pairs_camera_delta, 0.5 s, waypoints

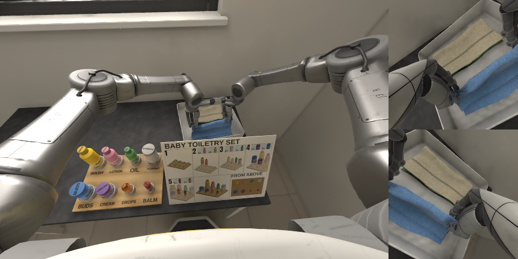R 189 -53 810, 8 86 50, -20 -48 86, 2, tips 18 44 133, 25 62 135, 7 63 135, -11 59 131. L 6 -21 786, 8 86 50, 19 48 -86, 4, tips 17 -43 133, 24 -63 135, 7 -64 135, -11 -59 131. Base. Head -4 52. Camera 690, 0 -61 -79

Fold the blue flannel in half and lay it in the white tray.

R: position x=-2 y=+4 z=+27 rotation rx=+4.4 ry=-0.8 rz=+0.6 grip=-2 thumb thumb_x=+1 thumb_y=+13 thumb_z=-5 index index_x=-2 index_y=-8 index_z=-3 middle middle_x=+0 middle_y=-4 middle_z=-1 ring ring_x=+0 ring_y=+0 ring_z=+0 | L: position x=-3 y=+4 z=+26 rotation rx=+4.4 ry=-0.9 rz=+0.7 grip=-4 thumb thumb_x=+1 thumb_y=-15 thumb_z=-6 index index_x=-1 index_y=+9 index_z=-3 middle middle_x=+0 middle_y=+5 middle_z=-2 ring ring_x=+0 ring_y=+0 ring_z=+0 | base forward=+0 left=+0 turn_left=+0.0
